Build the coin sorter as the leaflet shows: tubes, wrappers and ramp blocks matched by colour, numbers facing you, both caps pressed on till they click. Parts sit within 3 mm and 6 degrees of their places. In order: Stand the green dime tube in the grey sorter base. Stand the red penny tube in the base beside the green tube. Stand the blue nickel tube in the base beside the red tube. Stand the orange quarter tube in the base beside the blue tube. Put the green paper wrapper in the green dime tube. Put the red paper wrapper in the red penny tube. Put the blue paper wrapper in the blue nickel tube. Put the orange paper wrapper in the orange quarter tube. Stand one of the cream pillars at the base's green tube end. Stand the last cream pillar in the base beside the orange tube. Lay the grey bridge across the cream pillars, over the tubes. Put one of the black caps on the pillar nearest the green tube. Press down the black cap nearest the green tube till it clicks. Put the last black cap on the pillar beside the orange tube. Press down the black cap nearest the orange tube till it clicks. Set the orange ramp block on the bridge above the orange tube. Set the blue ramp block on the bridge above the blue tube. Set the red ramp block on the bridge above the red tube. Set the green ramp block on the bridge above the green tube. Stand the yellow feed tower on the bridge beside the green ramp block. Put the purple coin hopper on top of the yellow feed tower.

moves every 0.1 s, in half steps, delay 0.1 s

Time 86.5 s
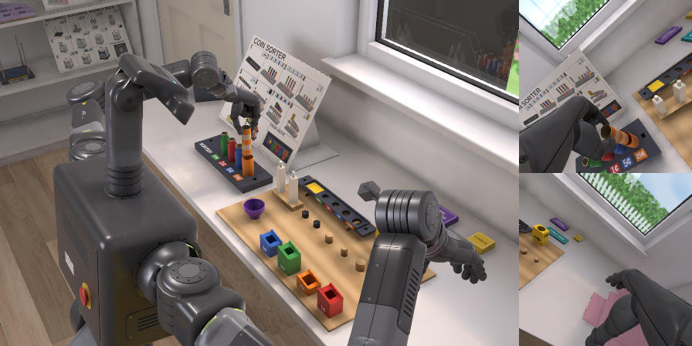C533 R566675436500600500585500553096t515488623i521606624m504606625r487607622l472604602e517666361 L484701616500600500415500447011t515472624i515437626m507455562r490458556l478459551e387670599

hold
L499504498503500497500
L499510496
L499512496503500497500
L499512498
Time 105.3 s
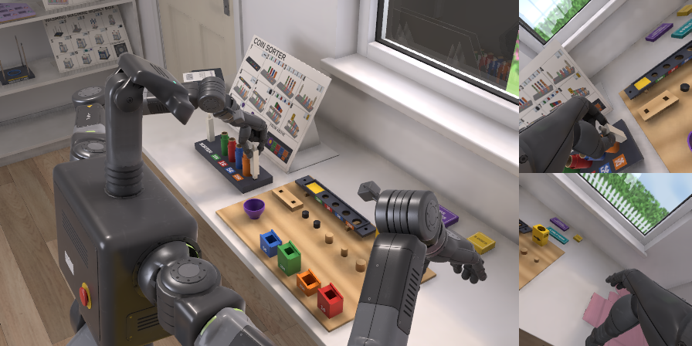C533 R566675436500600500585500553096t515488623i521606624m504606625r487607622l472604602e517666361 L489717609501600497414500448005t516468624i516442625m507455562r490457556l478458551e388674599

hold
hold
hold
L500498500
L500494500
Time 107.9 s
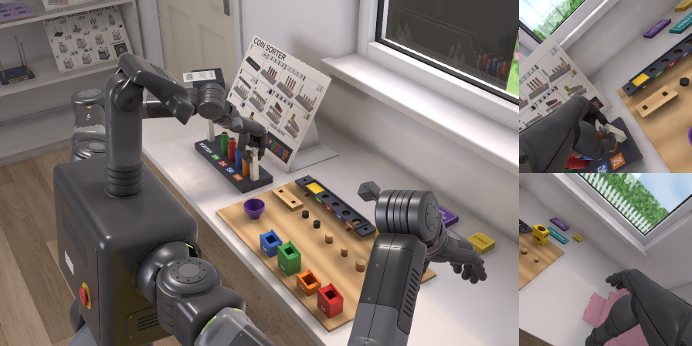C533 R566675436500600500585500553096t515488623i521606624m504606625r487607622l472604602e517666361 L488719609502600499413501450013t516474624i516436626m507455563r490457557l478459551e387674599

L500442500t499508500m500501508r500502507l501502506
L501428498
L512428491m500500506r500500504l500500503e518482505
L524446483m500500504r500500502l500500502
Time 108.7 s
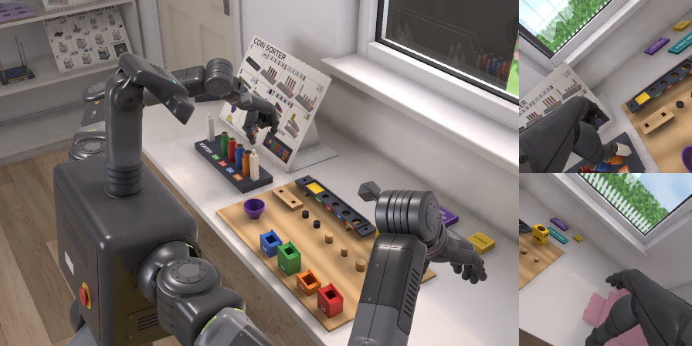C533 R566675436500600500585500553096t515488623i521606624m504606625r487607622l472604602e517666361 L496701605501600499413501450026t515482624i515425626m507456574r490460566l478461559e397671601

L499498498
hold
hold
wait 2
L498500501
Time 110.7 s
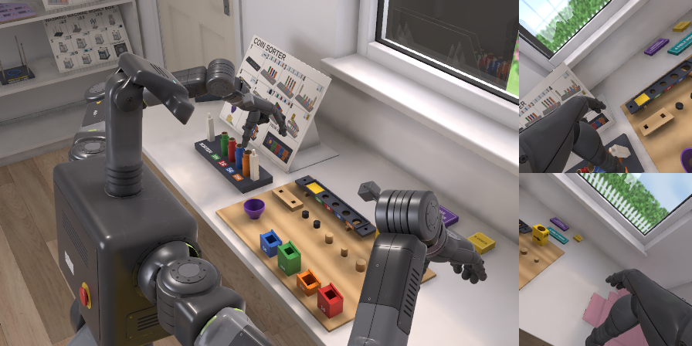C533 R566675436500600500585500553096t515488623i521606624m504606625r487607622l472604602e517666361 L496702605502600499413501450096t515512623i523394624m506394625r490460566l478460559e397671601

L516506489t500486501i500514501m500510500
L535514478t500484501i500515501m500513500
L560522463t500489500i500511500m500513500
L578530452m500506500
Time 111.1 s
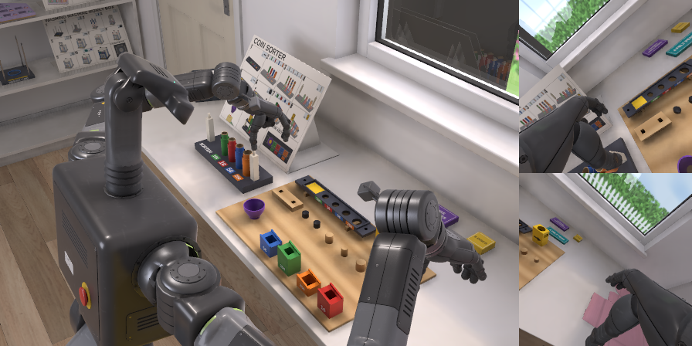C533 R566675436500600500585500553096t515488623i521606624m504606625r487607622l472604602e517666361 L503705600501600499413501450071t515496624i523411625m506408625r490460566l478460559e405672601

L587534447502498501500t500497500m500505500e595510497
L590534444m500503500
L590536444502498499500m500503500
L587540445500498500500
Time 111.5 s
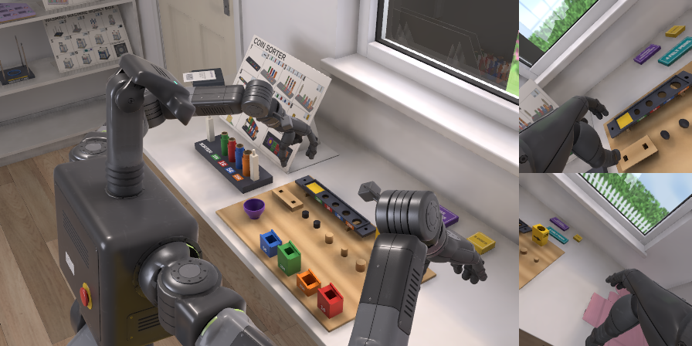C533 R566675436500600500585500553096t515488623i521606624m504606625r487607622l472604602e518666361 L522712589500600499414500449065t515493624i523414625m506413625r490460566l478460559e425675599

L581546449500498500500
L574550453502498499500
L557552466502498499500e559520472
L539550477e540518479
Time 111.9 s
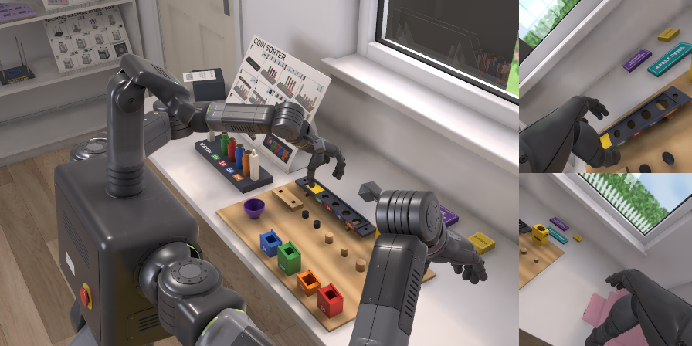C533 R566675436500600500585500553096t515488623i521606624m504606625r487607622l472604602e517666361 L539724579499600500415499448064t515493624i523414625m506413625r490460566l478460559e442680593

L516538489
L503526497
L500510500
hold
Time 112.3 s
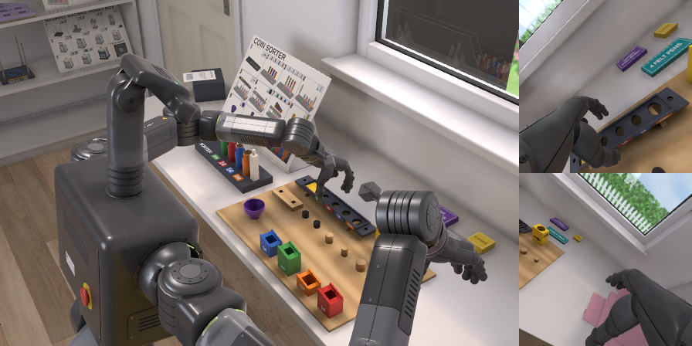C533 R566675436500600500585500553096t515488623i521606624m504606625r487607622l472604602e517666361 L541729578500600500415500448064t515493624i523414625m506413625r490460566l478460559e444683591

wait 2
L496498501
L496500501t500496500i500504500m500504500
L496506501t500495500i500505500m500505500
L498512501t500495500i500505500m500505500
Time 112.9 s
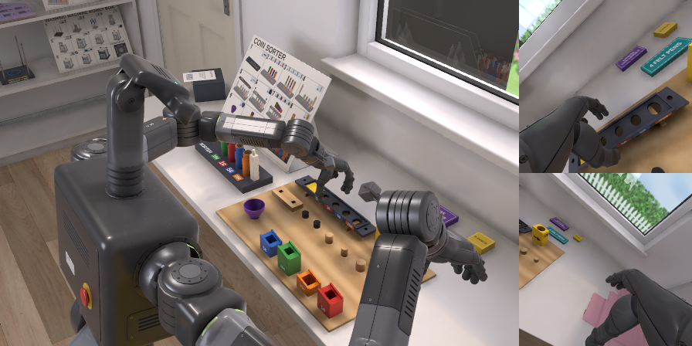C533 R566675436500600500585500553096t515488623i521606624m504606625r487607622l472604602e517666361 L540730577500600500415500448058t515490624i523417625m506416625r490460566l478460559e444683591

L498520501t500495500i501505500m500505500
L498522501t500496500i501505500m500505500
L498518501t500496500i500505500m500505500
L498512501t500496500i500505500m500505500
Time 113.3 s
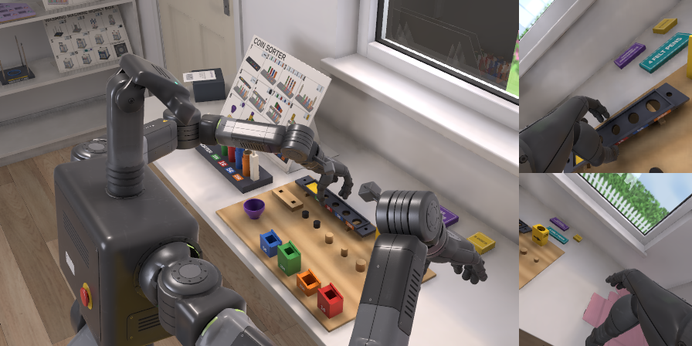C533 R566675436500600500585500553096t515488623i521606624m504606625r487607622l472604602e517666361 L540734578500600500415500448049t515486624i524422625m506422625r490460566l478460559e444685591

Lt500496500i500505500m500505500
Lt500501500i500505500m500505500
Lt500498500i500501500m500501500
Lt501481497i499507499m500507498r500500498l501500499
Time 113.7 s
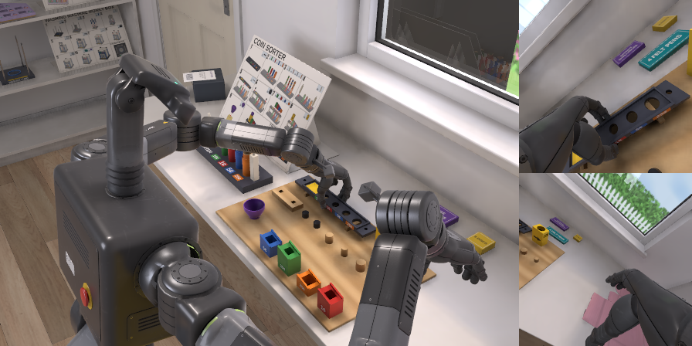C533 R566675436500600500585500553096t515488623i521606624m504606625r487607622l472604602e517666361 L540735578500600500415500448044t515485624i524427625m506426625r490460566l478460559e444686591

Lt503464490i498514496m500513495r500500497l501500497
L498494501t504459486i498519495m500518493
L497476503r500500497
L491450506t504460486i498522494m499520493r500500497l500500498
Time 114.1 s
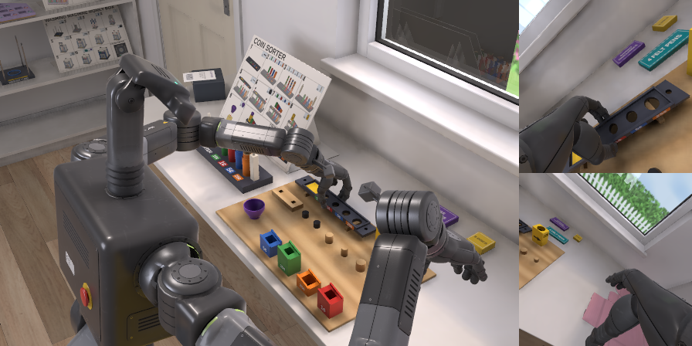C533 R566675436500600500585500553096t515488623i521606624m504606625r487607622l472604602e517666361 L540735578500600500415500448039t515481624i524427625m507426625r490460563l479460557e444685591

L478424518l500500498
L461412531r500500497l500499498e465458522
L442418547e444456530
L427432559r500499497l500499498e427466530
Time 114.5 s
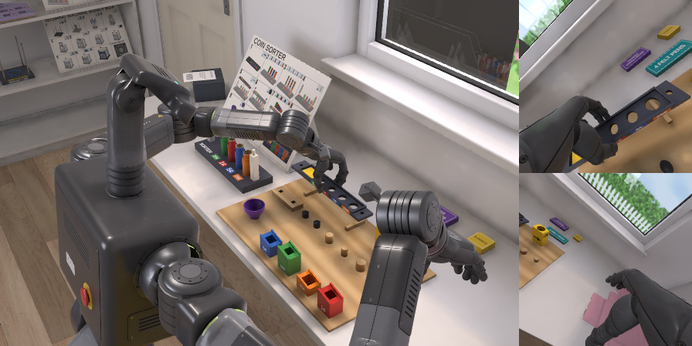C533 R566675436500600500585500553096t515488623i521606624m504606625r487607622l472604602e517666361 L535720582500600500415500448039t515481624i524427625m506427625r490460560l479460554e437678595

L417452568e416478527
L414460573e409482523
L412468574t504459485r500499498l500499498e412486518
L414472573e410488512
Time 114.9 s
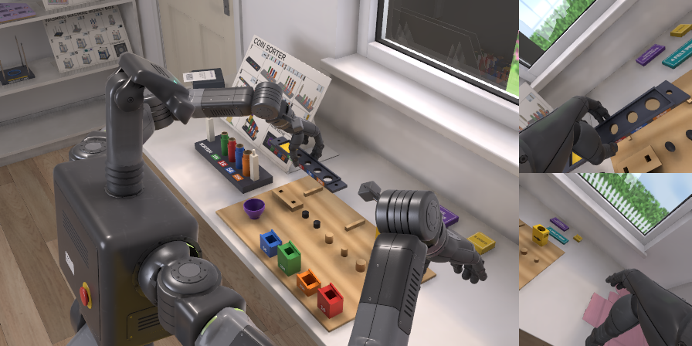C533 R566675436500600500585500553096t515488623i521606624m504606625r487607622l472604602e517666361 L518710597500600500415500448039t515481624i524427625m506427625r490459558l478459552e418674601

L414472573e412488505
L411472576r499498499e415488500
L410472574e416488496
L410472574
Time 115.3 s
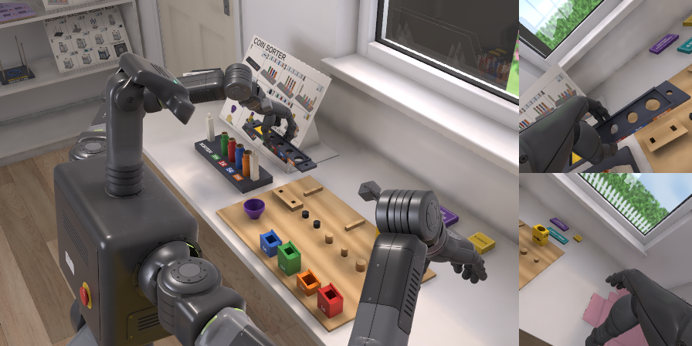C533 R566675436500600500585500553096t515488623i521606624m504606625r487607622l472604602e517666361 L501705612500600500415500448039t515481624i524427625m506427625r490457556l478458551e400671601

L412474574
L414480571
L416488571
L420498565
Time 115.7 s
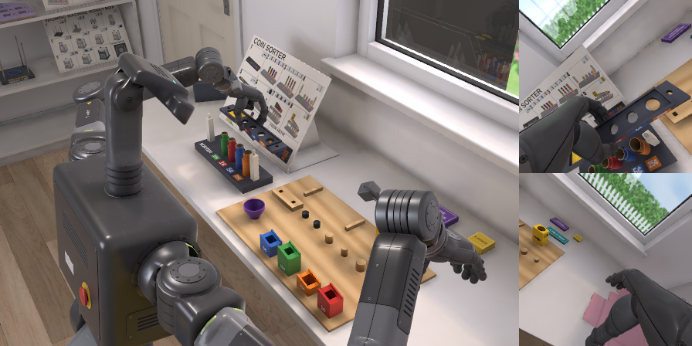C533 R566675436500600500585500553096t515488623i521606624m504606625r487607622l472604602e517666361 L483701628500600500415500448039t515481624i524427625m506427625r489457556l478458551e385670598

L438518552
L458530534
L478532517
L491524505
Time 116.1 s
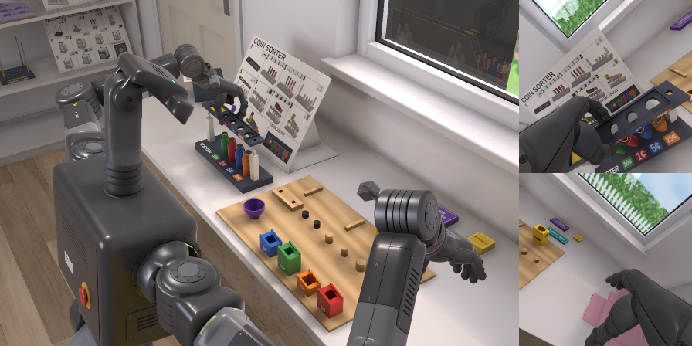C533 R566675436500600500585500553096t515488623i521606624m504606625r487607622l472604602e517666361 L471705638500600500415500448039t515481624i524427625m506427625r489457556l478458551e379670596

L499512498
hold
hold
hold
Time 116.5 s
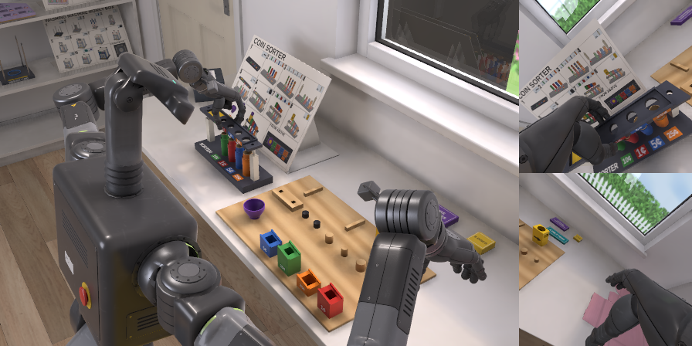C533 R566675436500600500585500553096t515488623i521606624m504606625r487607622l472604602e517666361 L471708638500600500415500448039t515481624i524427625m506427625r489457556l478458551e378670596

hold
L500496500
hold
L501496498t506459485
L501496498
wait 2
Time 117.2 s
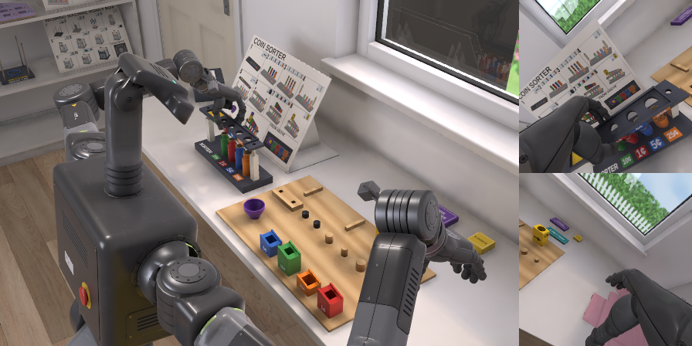C533 R566675436500600500585500553096t515488623i521606624m504606625r487607622l472604602e517666361 L471708638500600500415500448039t516481624i524427625m506427625r489457556l478458551e379670596

L498500499500498500500
L499504498
L499506498
L499504498
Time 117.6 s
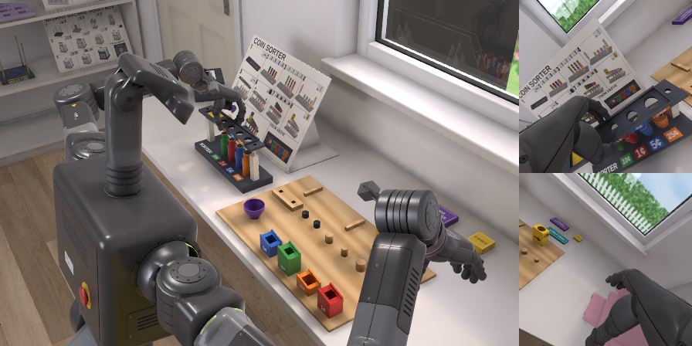C533 R566675436500600500585500553096t515488623i521606624m504606625r487607622l472604602e517666361 L471709638500600500415500447039t516482624i524427625m506427625r489457556l478458551e379670596

L498502499
L498502501
Lt503459485
L499500498
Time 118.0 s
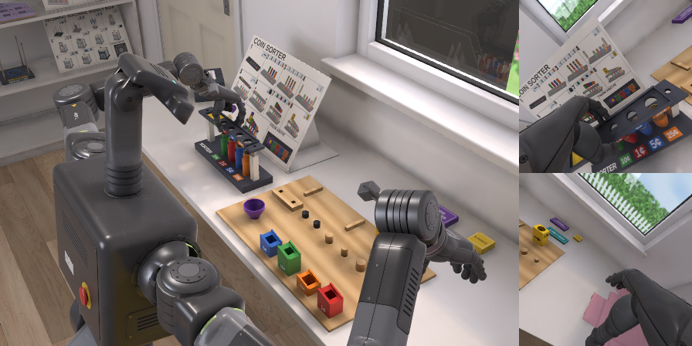C533 R566675436500600500585500553096t515488623i521606624m504606625r487607622l472604602e517666361 L471710638500600500415500447039t516482624i524427625m506427625r489457556l478458551e378670596

L499504498
L499508498
L499510498
L499512498499500502500
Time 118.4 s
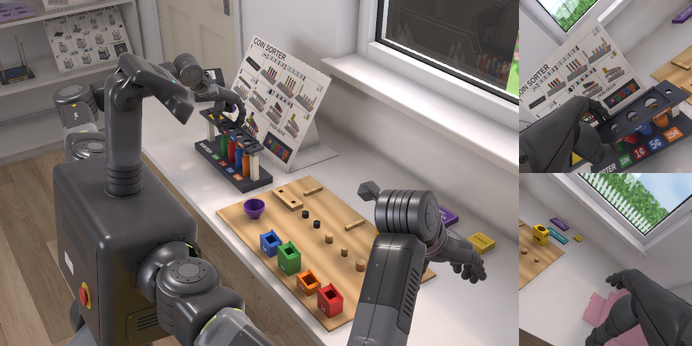C533 R566675436500600500585500553096t515488623i521606624m504606625r487607622l472604602e517666361 L471710638500600500415501447039t516481624i524427625m506427625r489457556l478458551e378670596

L498514501
hold
hold
hold
L498500501
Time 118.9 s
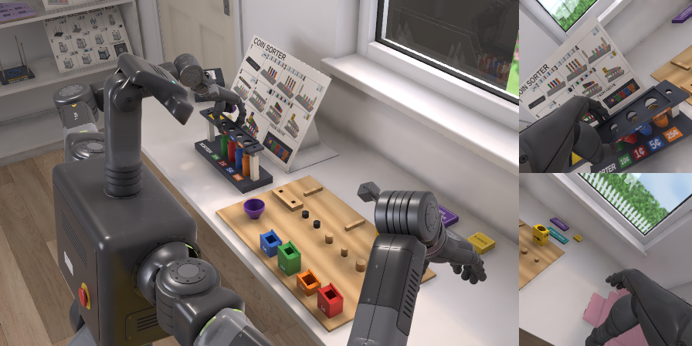C533 R566675436500600500585500553096t515488623i521606624m504606625r487607622l472604602e517666361 L471710638500600500415500447039t516481624i524427625m506427625r489457556l478458551e378671596

L498490501
L500482500
L499478498
L499484498
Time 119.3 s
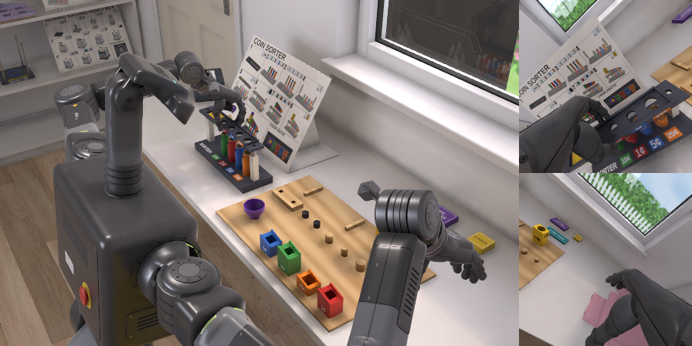C533 R566675436500600500585500553096t515488623i521606624m504606625r487607622l472604602e517666361 L471708638499600499415499447039t516481624i524427625m506427625r489457556l478458551e379670596

hold
hold
hold
L499502498
L499506498500502500500
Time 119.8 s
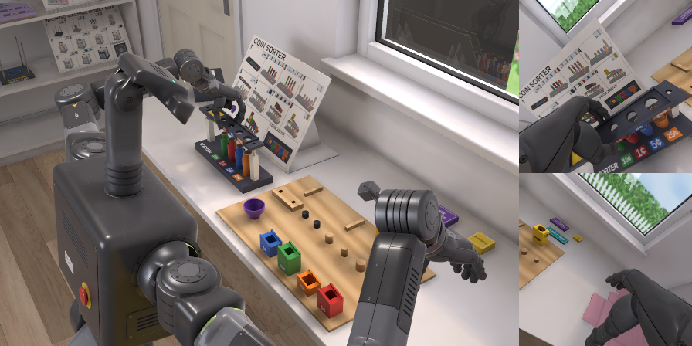C533 R566675436500600500585500553096t515488623i521606624m504606625r487607622l472604602e517666361 L471708638499600499415499447039t516481624i524427625m506427625r489457556l478458551e379670596

L498508499
L498506501
hold
L499502498
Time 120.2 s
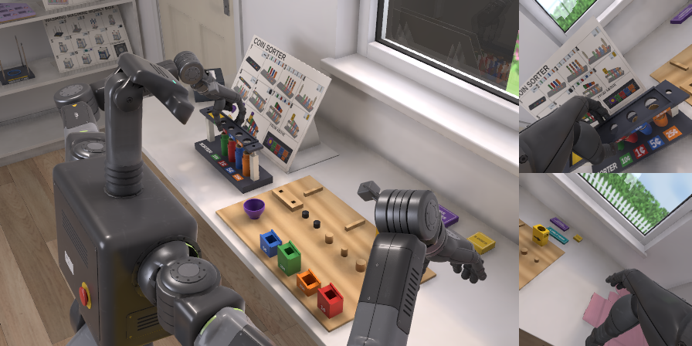C533 R566675436500600500585500553096t515488623i521606624m504606625r487607622l472604602e517666361 L471709638499600499415499448039t516481624i524427625m506427625r489457556l478458551e379671596

hold
L499502498
L500504500
L498508501
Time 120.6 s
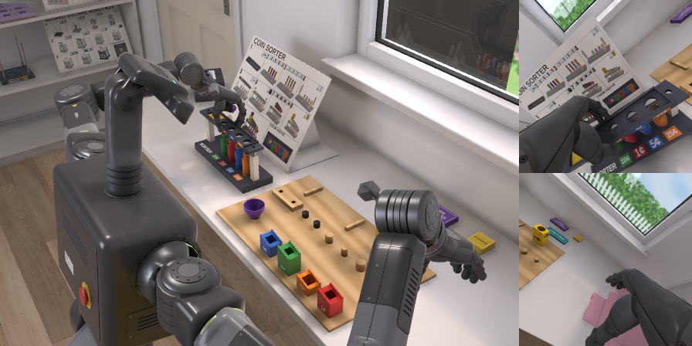C533 R566675436500600500585500553096t515488623i521606624m504606625r487607622l472604602e517666361 L471710638499600499415499448039t516481624i524427625m506427625r489457556l478458551e379671596

L500508500
L499506498
L499502498
hold
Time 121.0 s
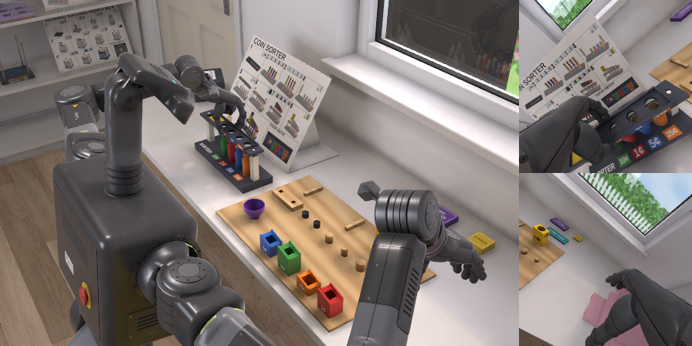C533 R566675436500600500585500553096t515488623i521606624m504606625r487607622l472604602e517666361 L471712638499600499415499448039t516481624i524427625m506427625r489457556l478458551e379671596

hold
L499506498t501478495i499511498m499510497
L499514498t499500500i500501500m500501500
Lt500501500i500499500m500499500
L498502501t500501500i500498500m500498500
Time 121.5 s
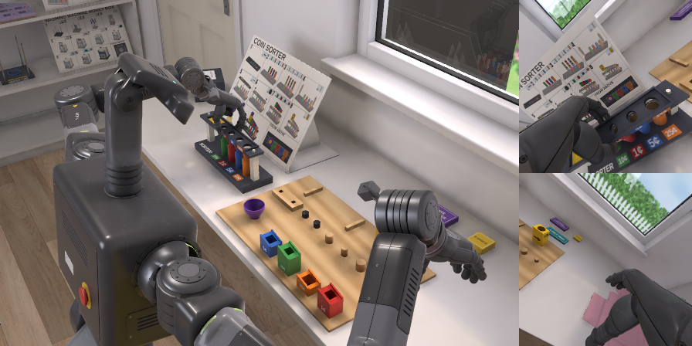C533 R566675436500600500585500553096t515488623i521606624m504606625r487607622l472604602e517666361 L471714638499600499415499448042t515484625i524426625m506426625r489457556l478458551e378671596

L498498501t501501500i500498500m500498500
L500494500t500502500i500497500m500498500
L499478498t500508499i500492500m500492500r500502504l500501503
L501460498t500511500i500487500m500487500
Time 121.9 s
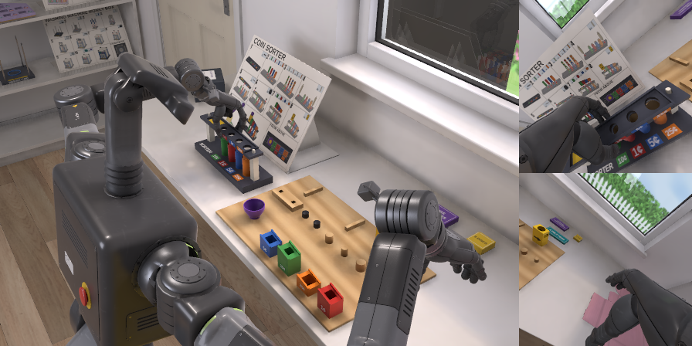C533 R566675436500600500585500553096t515488623i521606624m504606625r487607622l472604602e517666361 L471713638499600499415499448050t515487624i524421625m506422625r490457556l478458551e378671596

L507448488t500510500i500489500m500488500r500502507l501502506
L516446477t500505500m500494500r500500504l501501503
L525458468r500500504l500500503
L526478466l500500502
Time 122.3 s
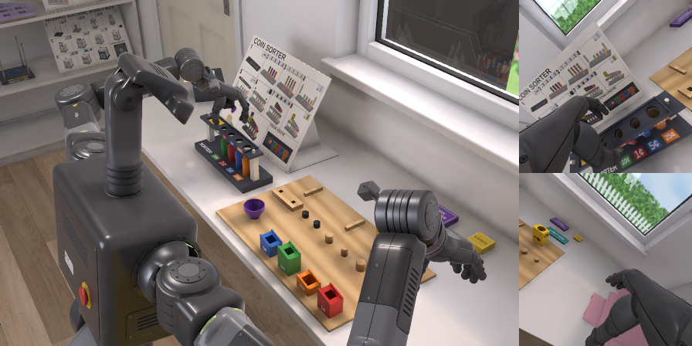C533 R566675436500600500585500553096t515488623i521606624m504606625r487607622l472604602e517666361 L473704635499600499415499448070t515496624i524411625m506411625r490459563l478460556e381670597

L516492477r500500502e502494501
Lr500500502
L499496498l501500501
Lr500501501
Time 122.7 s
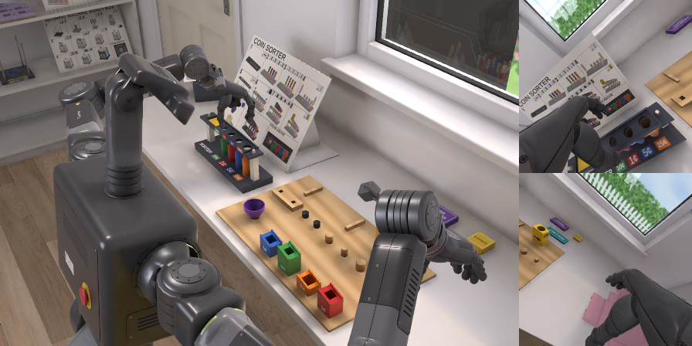C533 R566675436500600500585500553096t515488623i521606624m504606625r487607622l472604602e517666361 L476702631499600500415499448070t515496624i524411625m506411625r490459565l478460558e382669597

hold
Li499499500m500501500
Lt499504501i497495501m499513496
Lt500509500i495489500m499535481
Lt500513499i494487498m499540462l500501501
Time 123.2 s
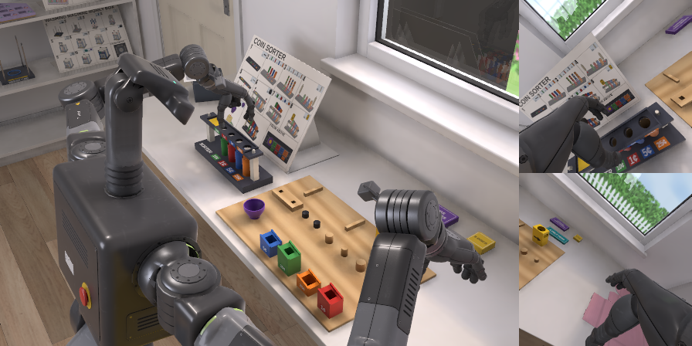C533 R566675436500600500585500553096t515488623i521606624m504606625r487607622l472604602e517666361 L476702631499600499415499448069t515500625i521404626m506428619r490460566l479460559e382669597

Lt501512498i494490497m500529459
Lm500510472
Lt500503499m501503489
Li499499500m501501494
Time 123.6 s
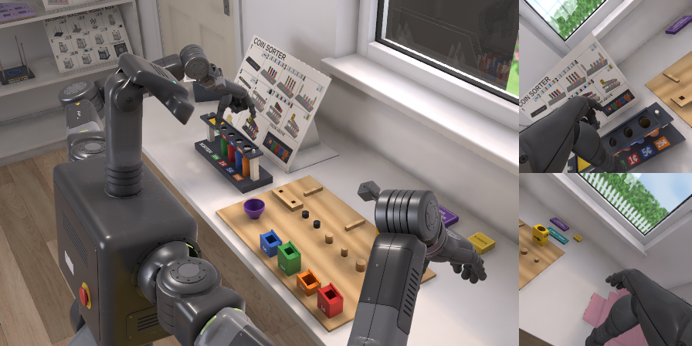C533 R566675436500600500585500553096t515488623i521606624m504606625r487607622l472604602e517666361 L476702631499600499415499448071t515512623i515394623m506456578r490460566l478461560e382669597

hold
hold
L512502482t500490502i500511502
L525504464t500485502i500517502
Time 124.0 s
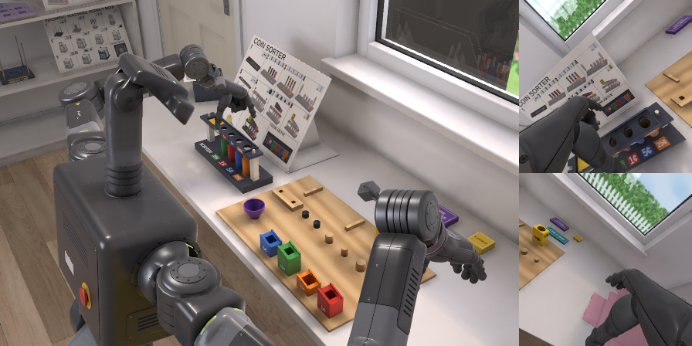C533 R566675436500600500585500553096t515488623i521606624m504606625r487607622l472604602e517666361 L477702630499600499415499448068t515510623i515397624m506457575r490460566l478461560e382669598

L546508440t500484501i500516501
L559512422t500488500i500512500
L568514409t500489500i500512500
L570514406t500487500i500513500
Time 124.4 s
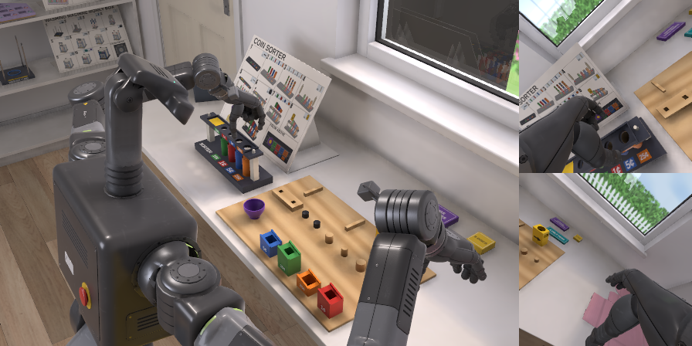C533 R566675436500600500585500553096t515488623i521606624m504606625r487607622l472604602e517666361 L488705615499600499415499448040t515492624i515416625m506457575r490460566l478461560e390671600

L570514406501500498500t500487500i500511500e567506511
L568514407t500490499i501508499m500500499r500500499l501500499e575504509
L568512407t500502500i500501500r501500500l501500500e582506505
L570514406t499500500i500501500
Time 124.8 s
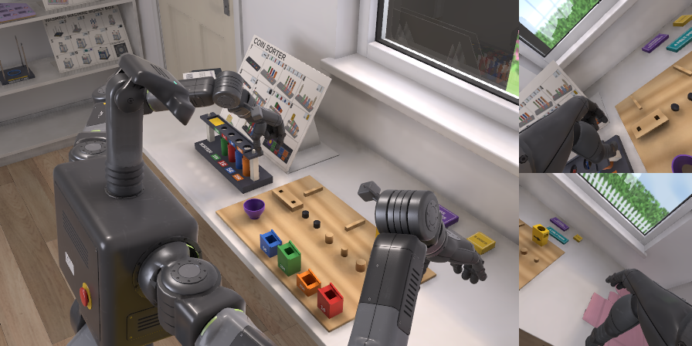C533 R566675436500600500585500553096t515488623i521606624m504606625r487607622l472604602e518666361 L503708595500600500415500447023t515480624i516428625m506457574r490460565l479461559e406673601

L568522407t500492499i500508499l500499500
L565534410t502477494i503522494m500500497r500500497l500500498
L558550418t500498500i500501500m500500501r499500500l499500500
L551564428t500507502i499491502l500500501e574528482
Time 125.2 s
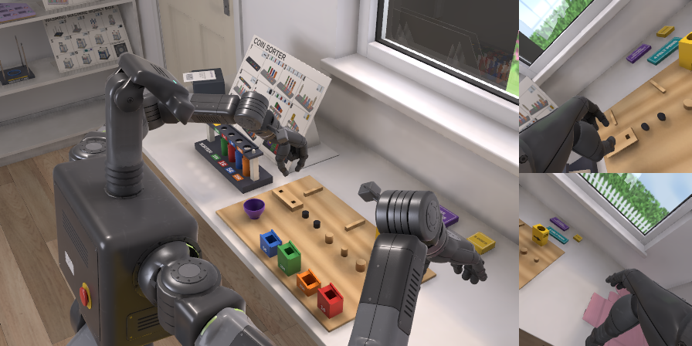C533 R566675436500600500585500553096t515488623i521606624m504606625r487607622l472604602e517666361 L518717575500600500415500448008t516470623i517437624m506457573r490460565l478461559e425677599

L534572451t499512503m500500502
L520566474
L507552488
L499534496
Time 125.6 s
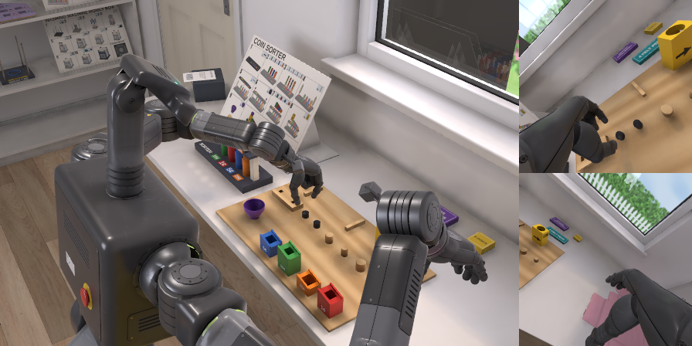C533 R566675436500600500585500553096t515488623i521606624m504606625r487607622l472604602e518666361 L522729569500600500415500448021t515479624i516428625m506457574r490460566l479461560e432683596

L498514501
L498504501
hold
hold
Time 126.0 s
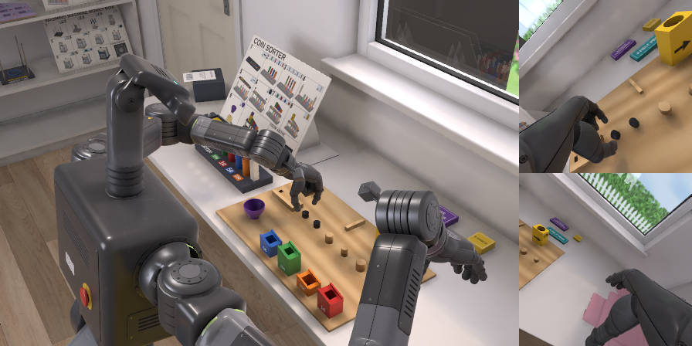C533 R566675436500600500585500553096t515488623i521606624m504606625r487607622l472604602e518666361 L522731569500600500415500448022t515479624i515428625m506457574r490460566l479461560e432685596

hold
hold
hold
L497498503
L495498504
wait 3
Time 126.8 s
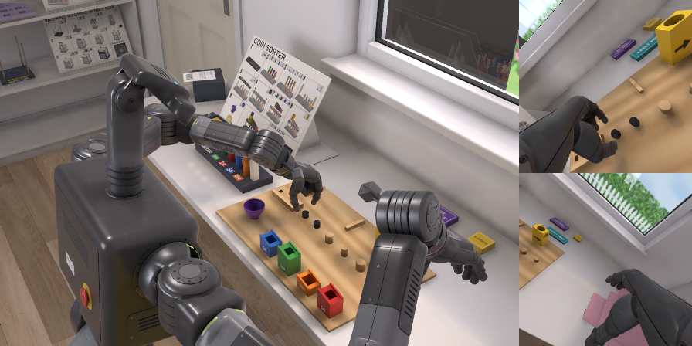C533 R566675436500600500585500553096t515488623i521606624m504606625r487607622l472604602e518666361 L522731570500600500415500448022t515479624i515428625m506457574r490460566l479461560e431685596

L498504501t500494500i500505500
L498512501
L498520501i500505500
L498522501t500495500i500505500
L498520501t500496500i500505500
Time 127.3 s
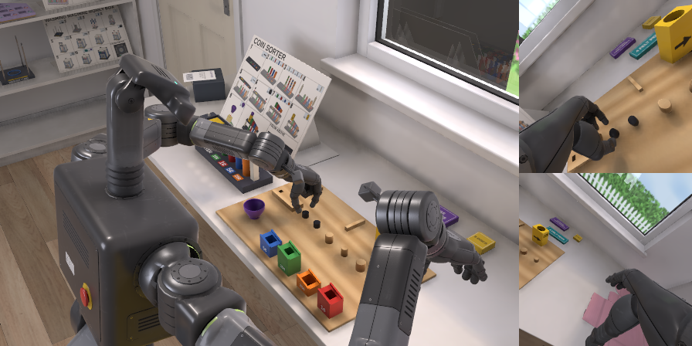C533 R566675436500600500585500553096t515488623i521606624m504606625r487607622l472604602e518666361 L522735570500600500415500448012t515473624i516433626m506457574r490460566l479461560e431686596

L498514499t500496500i500505500
L498508501t500496500i500506500
L498502501t500496500i500505500
Lt500499500i500502500
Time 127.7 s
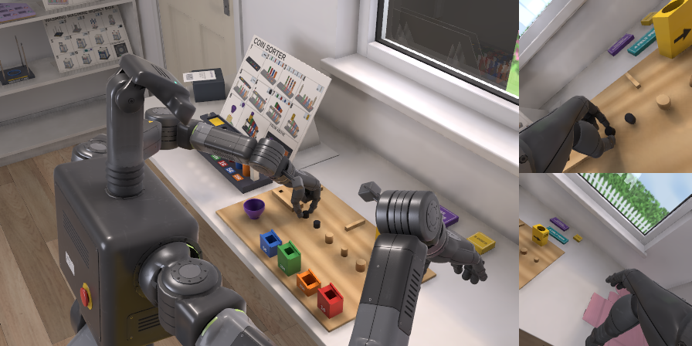C533 R566675436500600500585500553096t515488623i521606624m504606625r487607622l472604602e518666361 L522738570500600500415500448006t515469625i516439626m506457574r490460566l479461560e431688596

L498496501t500494498i501506498m500500499r500500499l500500499
L498478501t501489496i502511496m500500497r500500497l500500497
L496454501t501485495i502514495l501500497e501474504
L492422508m500500497r500500497e496458509
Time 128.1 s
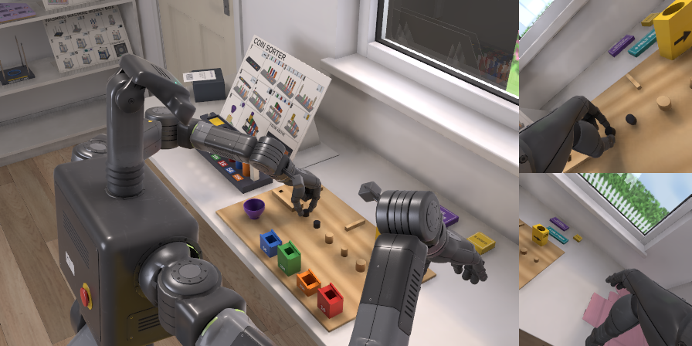C533 R566675436500600500585500553096t515488623i521606624m504606625r487607622l472604602e518666361 L522733570500600500415500448004t515468624i516440625m506457572r490460563l479461557e431685596

L484402519i502514495m500500497r500500497l501499498e489452511
L469404539m500500497l501500498e465454516
L455414562m500500497r500500497l500500498
L441436580m500500497r500499497l500500498
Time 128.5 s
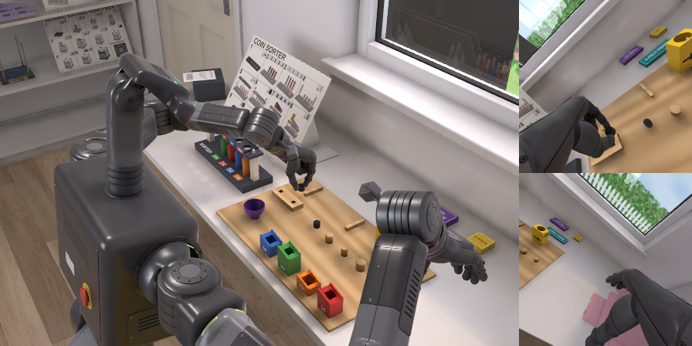C533 R566675436500600500585500553096t515488623i521606624m504606625r487607622l472604602e517666361 L517715577500600500415500448004t515468624i516440625m507456569r490460560l479460555e424676599

L434454591
L430470594m500500497r500499498l500499498
L430478594
L430480594m500500497r500499498l500499498
